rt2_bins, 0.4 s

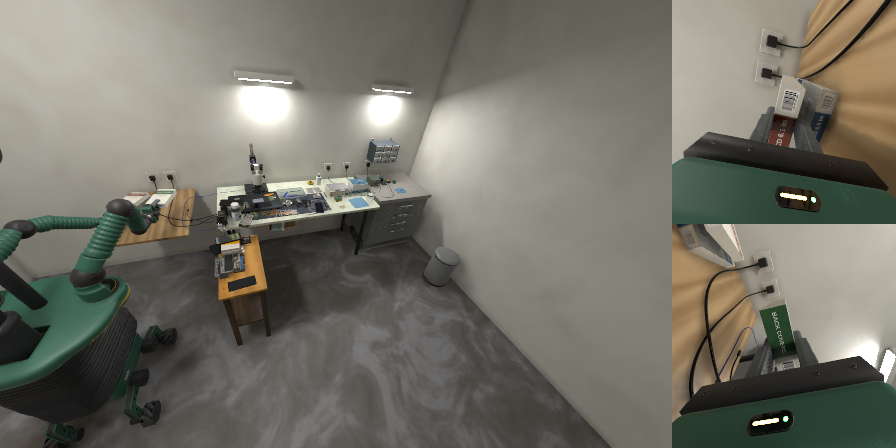R 678 -302 171, 99 -13 -1, 1 0 100, 33. L 841 -53 81, 98 -13 -13, -13 2 -99, 33. Base. Camera -840 -940 1105, 73 -31 -61, -30 -95 12

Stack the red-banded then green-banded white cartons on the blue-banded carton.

0 128 128 128 128 128 128 255 129 127 117 128 128 128 202 128 128 128
